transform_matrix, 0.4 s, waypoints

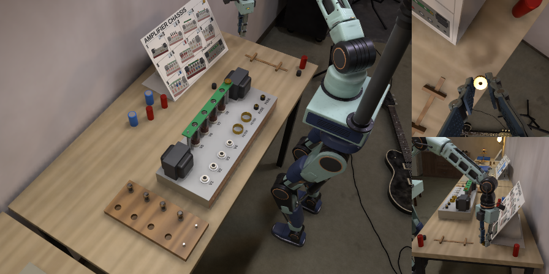R 583 -287 895, 0 0 -100, 74 -67 0, 24. Base. Camera -79 1118 2040, 32 -52 -79, -85 -52 0
matrix: 0.669 0.743 0.002 0.583 0.743 -0.669 -0.005 -0.287 -0.002 0.005 -1.000 0.895; gripper: 0.024
base: 0.000 0.000 0.000

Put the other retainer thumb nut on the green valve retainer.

matrix: 0.674 0.739 -0.008 0.582 0.739 -0.674 -0.005 -0.288 -0.010 -0.003 -1.000 0.939; gripper: 0.013
